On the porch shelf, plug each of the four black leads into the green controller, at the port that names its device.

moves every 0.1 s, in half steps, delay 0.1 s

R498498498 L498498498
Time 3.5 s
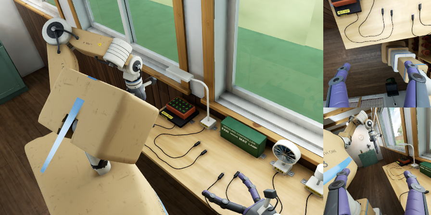C542 R521678360440507579576535555126t500426646i500574647e537694260 L454685450500600500558500418126t500575646i500426647e402598457

B500503501
B502511503
B504522507
B505534510
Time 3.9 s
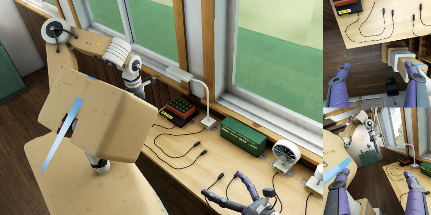C542 R520678363439506579575535556126t500426646i500574647e536694266 L452685453500600500559501419126t500575646i500426647e399598460

B506544513
B508553516
B508559518
B509564519
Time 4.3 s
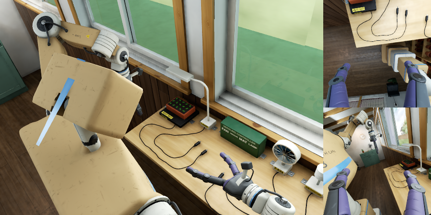C542 R508678387435507576573535559126t500426646i500574647e530694288 L436685473500600500562500422126t500575646i500426647e384598477

B509568520
B510569521
B509566520
B509562519
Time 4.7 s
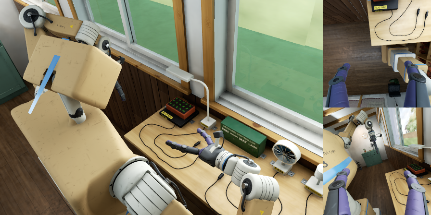C542 R492678416431507572569535563126t500426646i500574647e519694318 L415685498500600500567500425126t500575646i500426647e363598498

B508558518
B507549515
B506541512
B505532509
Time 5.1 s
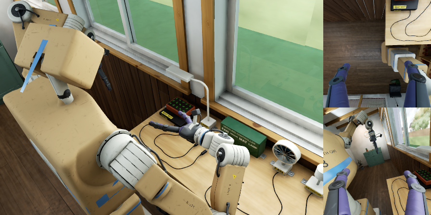C542 R478678436428507569566535566126t500426646i500574647e510694340 L398685515500600500570500429126t500575646i500426647e346597513

B503519506
hold
hold
hold
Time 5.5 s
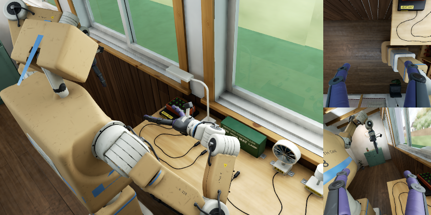C542 R475678441427507568566535567126t500426646i500574647e508694345 L394685519500600500571500429126t500575646i500426647e342597516

hold
hold
R496500500 L496500500
R498510498e505504493 L498510498e508488483
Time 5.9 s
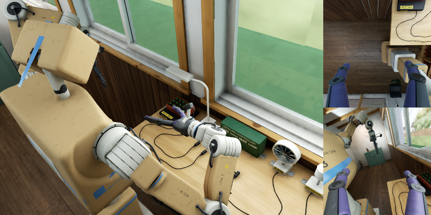C542 R475679441427507568566535567126t500426646i500574647e508694345 L394685519500600500571500429126t500575646i500426647e342598517

R500524496e511512489 L500524496e512488470
R500532496e513522488 L500532496e514498466
R500528496e511520493 L500528496e511506474
R500516498e507510493 L498516498e510500481
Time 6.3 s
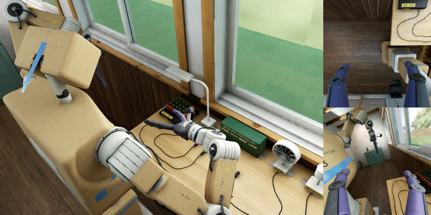C542 R476685441427507568566536567126t500426646i500574647e510698343 L395692518500600500571500429126t500575646i500426647e344597511

Re505500495 Le507494489
hold
L498498498
hold
hold
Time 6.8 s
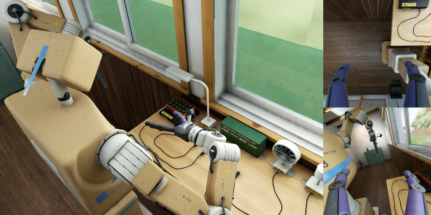C542 R476685441427507568566535567126t500426646i500574647e510697342 L394692518500600500571500429126t500575646i500426647e345596509

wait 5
R498498498
hold
hold
R508510497496506499500t500502500i500498500
R520524496492512497500t500512500i500488500
R533540494487520494500
R544552495485526492500t500510499i500490499
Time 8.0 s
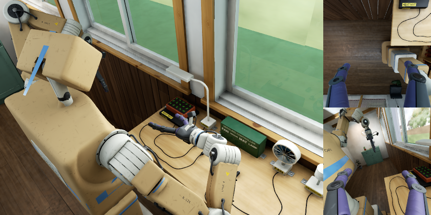C542 R480691441433512573572537559111t500436646i500563647e509697338 L394692518500600500571500429126t500575646i500426647e345596509

R550560494483530490500t500507499i500490499
R552564494481532490500t500506500i500489500
R551564492481532490500t500505500i500488500
R549564490479532491500t500506500i500488497
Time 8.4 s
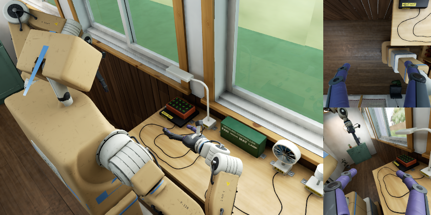C542 R491704440451526583584539537090t500444646i500551647e506696331 L394692518500600500571500429126t500575646i500426647e345596509

R547564490479534491500t500507500i500488493
R543564491481534490500t500508500i500486486
R543562491480532488500t500508498i500488487
R541562491480532488500t500508495i500489492
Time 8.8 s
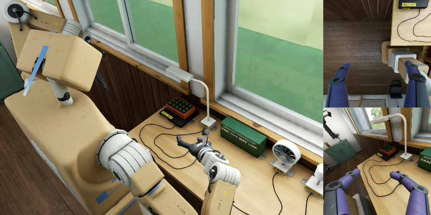C542 R502719438474541587593536511062t500454645i500532634e502696326 L394692518500600500571500429126t500575646i500426647e345596509

R537560491481532490500t500508492i500490497
R533560490479534491500t500511489i500494499
R531558488479534491500t500512489i500494499
R527556489479532491500t500509493i500496500
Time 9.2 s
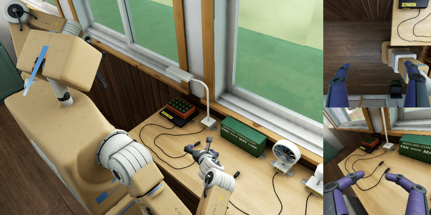C542 R511732436497554584594529485039t500468633i500524631e497700325 L395692518500600500571500429126t500575646i500426647e345596509

R525552487481532490500t500506497
R523548487480534488500t500505499
R518544486478534489500t500505500
R516538484479532491500t500504499i500498499
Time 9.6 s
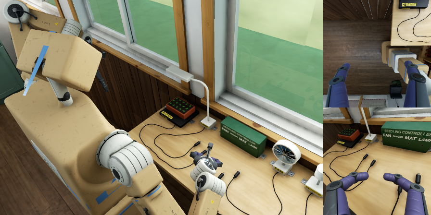C542 R517743433519565573589519460029t500476630i500521631e490706328 L394692518500600500571500429126t500575646i500426647e345596509

R514532482481532490500t500505499i500495498
R514528480480532488500t500499500i500498500
R510524481483530490500t500501500i500496499
R508520481485526492500t500500501i500503501
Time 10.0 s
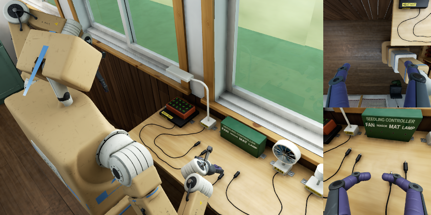C542 R520750429538572558579507439023t500478630i500517630e481712331 L394692518500600500571500429126t500575646i500426647e345596509

R504512485489518493500
R502506488492512497500
R503502494
R504498498498504498500
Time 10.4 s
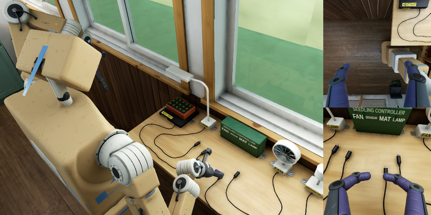C542 R521753427545575549573501432025t500479630i500520631e476715333 L394692518500600500571500429126t500575646i500426647e345596509

R502498498
hold
hold
hold
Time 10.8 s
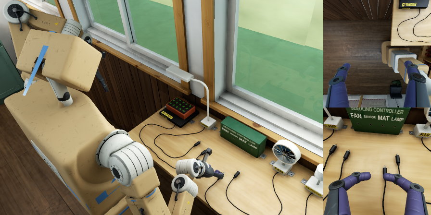C542 R521753427546575548573500431025t500479630i500520631e476715333 L394692518500600500571500429126t500575646i500426647e345596509

hold
R500496498
R498494498
hold
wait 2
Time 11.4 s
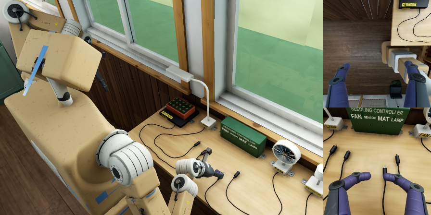C542 R521753427546575548573500431025t500479630i500520631e476715333 L394692518500600500571500429126t500575646i500426647e345596509

R514512496502500498500
R525530493504500498500
R531544492504500498500
R529548492504500498500
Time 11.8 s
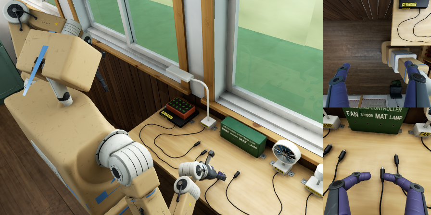C542 R526758426547573549573500431025t500479630i500520631e476714333 L394692518500600500571500429126t500575646i500426647e345596509

R520540496
R510530497
R502516500
R500508500
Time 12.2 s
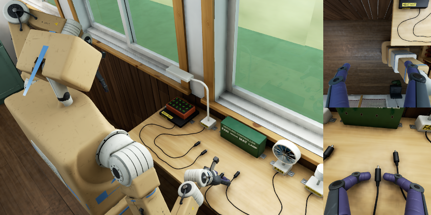C542 R529765426547573550573500431025t500479630i500520631e476715334 L394692518500600500571500429126t500575646i500426647e345596509

R498502498
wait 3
R500502498t500506500i500495500
R500504496
Ri500495500
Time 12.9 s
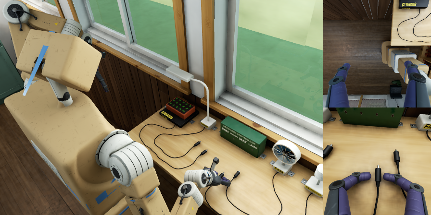C542 R529766426547572550573500431020t500482630i500518630e476715334 L394692518500600500571500429126t500575646i500426647e345596509

R500502496t500502500i500495500
Rt500502500e508498499
Ri500496500
Rt500500501i500500501
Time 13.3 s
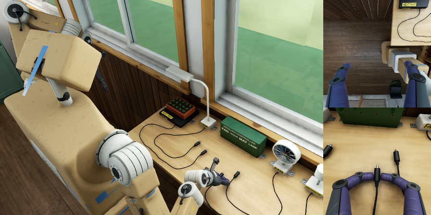C542 R529766426547572550573500431012t500485629i500514630e477715333 L394692518500600500571500429126t500575646i500426647e345596509

Rt500504498i500492496
R500498498t500510494i500483490
R502482500t500514491i500477484
R505460507t500512492i500481487
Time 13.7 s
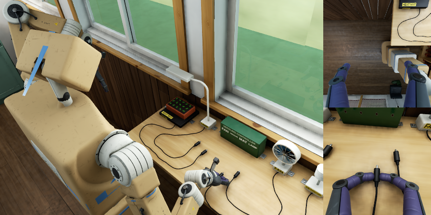C542 R529766426547573550573500431009t500486629i500511629e477715333 L394692518500600500571500429126t500575646i500426647e345596509

R510448535t500510495i500484491
R514448563500502498500t500506497i500489495
R515464589500506498500e531518589
R515480601500508500500e535512600
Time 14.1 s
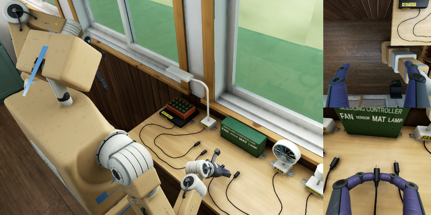C542 R532756435548572550572500430009t500486629i500511630e482717345 L394692518500600500571500429126t500575646i500426647e345596509

R516490597500506500500t500507496i500488493e534504598
R518496582500504500500t500509495i500486491
R526504561t500511494i500483490
R532508546t500512493i500481488
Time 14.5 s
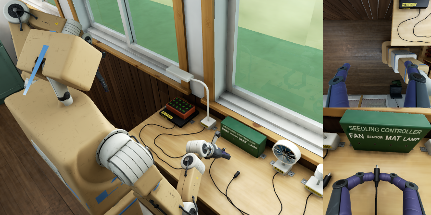C542 R536755455550572547569499428008t500486629i500511630e487717363 L394692519500600500571500429126t500575646i500426647e345596509

R528508529t500513492i500479486
R518502518t500515490i500477483
R509500507t500513491i500479485
R506498503t500510494i500484490
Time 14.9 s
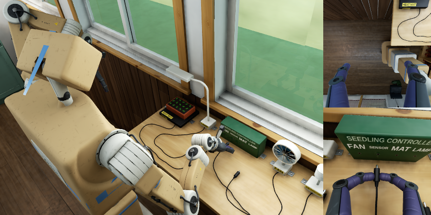C542 R541757461550572547569500428008t500487629i500511630e488717369 L394692518500600500571500429126t500575646i500426647e344596509

Rt500506497i500489494
hold
hold
hold
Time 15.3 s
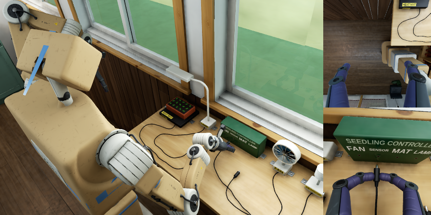C542 R541757461550572548569500428008t500486629i500511630e488717370 L394692518500600500571500429126t500575646i500426647e344596509

hold
R500498496
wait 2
R500496496
hold
R500498498
R504498503500502500500
R511496507
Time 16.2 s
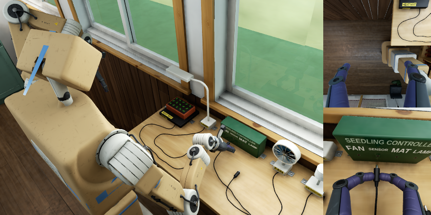C542 R542757462550572547569500427008t500486629i500511630e488717370 L394692518500600500571500429126t500575646i500426647e345596509

R513496508498502502500
R513498510498502502500
R511498511
R511496509
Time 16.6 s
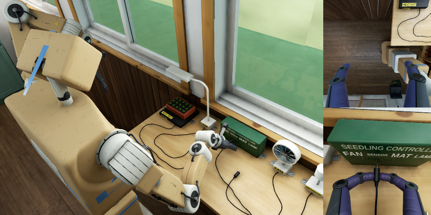C542 R545757464550573546568500426008t500486629i500511630e489716374 L394692518500600500571500429126t500575646i500426647e345596509

R509496507
R507496505
R506498503
R504496501
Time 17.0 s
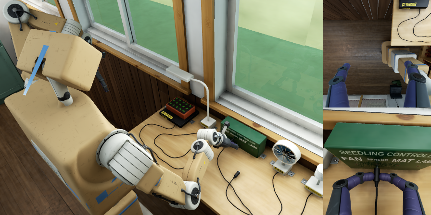C542 R546757466550573546568500426008t500486629i500511630e490715376 L394692518500600500571500429126t500575646i500426647e344596509

R502496500
Rt500508495i500487492
Rt500510494i500484490
Rt500511493i500482488
Rt500513491i500479485
R502496502t500515490i500477483
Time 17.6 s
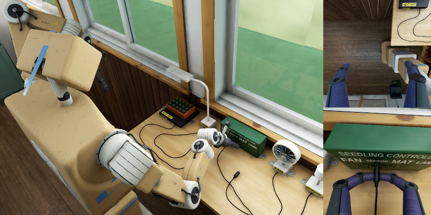C542 R547757466550573546568500427008t500487629i500511630e490715376 L394692518500600500571500429126t500575646i500426647e345596509

R504496503
R507496505t500516490i500476483
R509496505
R509496507
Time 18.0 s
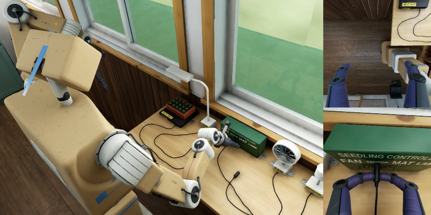C542 R547757466550574546568499427008t500487629i500512630e490714377 L394692518500600500571500429126t500575646i500426647e345596509

R511496509
R513494508
R513494508
R511494509e511492507
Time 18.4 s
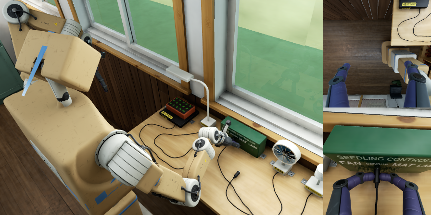C542 R548757467550574546568499427008t500487629i500512630e490714379 L394692518500600500571500429126t500575646i500426647e345596509

R507496505
hold
hold
R500496498
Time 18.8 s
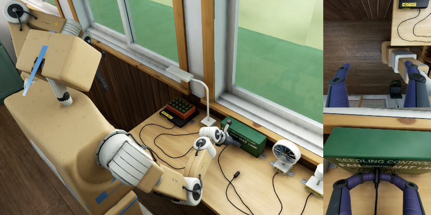C542 R549757468550574546568499427008t500487629i500512630e491713379 L394692518500600500571500429126t500575646i500426647e345596509

R495496495
hold
R495498495t500514491i500477484
Rt500512492i500479486
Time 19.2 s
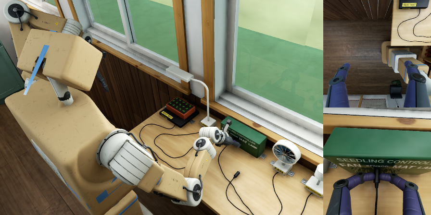C542 R548757468550573546568500426008t500487630i500512631e491714378 L395692519500600500571500429126t500575646i500426647e344596509

Rt500510494i500483489
Rt500512492i500481487
Rt500513491i500478485
R500496498t500515490i500476483
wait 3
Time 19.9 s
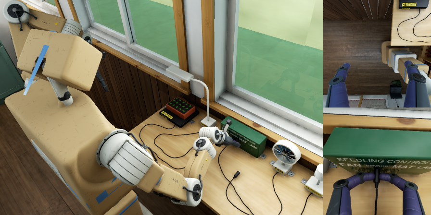C542 R548757467550573546568500426008t500487630i500511631e491714378 L394692518500600500571500429126t500575646i500426647e344596509

Rt500513492i500479486
Rt500506497i500490495
Rt500499500i500501500
Rt500497500i500503500
Rt500495500i500505500
Rt500493500i500507499
Rt500497500i500505500
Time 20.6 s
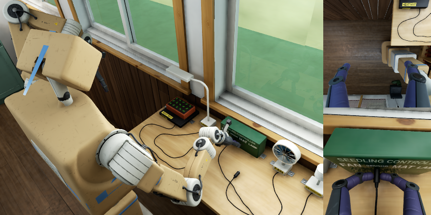C542 R548757467550573546568500426016t500483630i500515631e491714378 L394692518500600500571500429126t500575646i500426647e344596509

R498498496
hold
hold
hold
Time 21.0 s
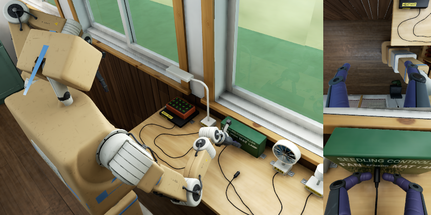C542 R548757467550573546568500426022t500481630i500519631e491714378 L394692518500600500571500429126t500575646i500426647e344596509

R491480491t500498500i500502500
R478464483
R451464476500502500500
R424476473498504500500
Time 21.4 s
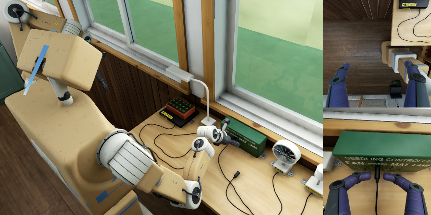C542 R543752465550573546568500426025t500479630i500520631e490715374 L394692518500600500571500429126t500575646i500426647e344596509

R404494474498506502500
R394510475498506502500
R392518475498506502500e542478485
R402518476498506502500e553470505
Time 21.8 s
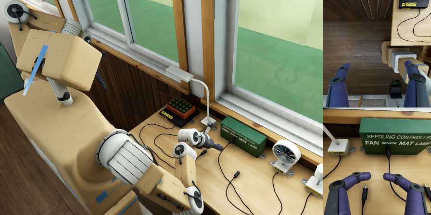C542 R522753460551574543565500424025t500479630i500521631e494714368 L394692518500600500571500429126t500575646i500426647e345596509

R423516479498504502500e545470519
R446510485496502502500e529478523
R464504488498502502500
R479502493
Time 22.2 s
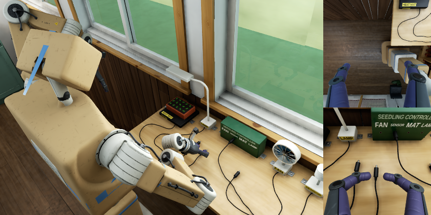C542 R510755456551575542563500422025t500479630i500521631e502708372 L394692519500600500571500429126t500575646i500426647e345596509

hold
R496498497
hold
hold
R509508505501500496500
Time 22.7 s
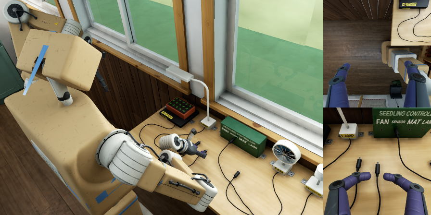C542 R509756456551575541563500422025t500479630i500521631e503708372 L394692518500600500571500429126t500575646i500426647e345596509

R520522512505500493500
R522532513505500493500
R520536512505500493500
R513532506
